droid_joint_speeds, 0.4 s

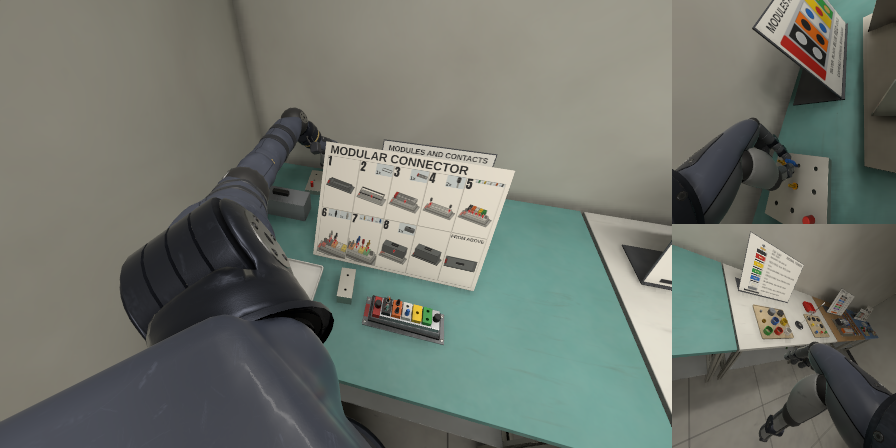R joints 19 123 -17 133 93 -43 42, 408 -364 337, 0 0 -100, 100 0 0, 96, tips 15 -12 123, 21 106 124, 4 106 125, -13 107 122, -28 104 102. L joints 20 57 13 43 74 -66 -57, 464 704 58, 0 0 -100, -100 10 0, 0, tips 15 -37 124, 17 -55 126, 7 -44 63, -10 -41 57, -22 -41 51. Torso joints 737. Base. Head 59 49. Camera 91 67 646, 34 56 -75, 85 -52 0

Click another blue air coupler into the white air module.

[0.00, 0.00, 0.00, 0.00, 0.00, 0.00, 0.00, 0.00, 0.000, 0.000, 0.000, 0.000, 0.000, 0.000, 0.000, 0.000, 0.000, 0.000, 0.000, 0.000, 0.000, 0.000, 0.000, -0.12, 0.15, 0.09, 0.33, 0.02, -0.18, 0.29, 1.00, 0.000, 0.000, 0.000, 0.000, 0.000, 0.000, 0.000, 0.000, 0.000, 0.000, -0.005, -0.004, 0.000, 0.000, 0.000, 0.000, 0.000, 0.000, 0.000, 0.00, 0.00]
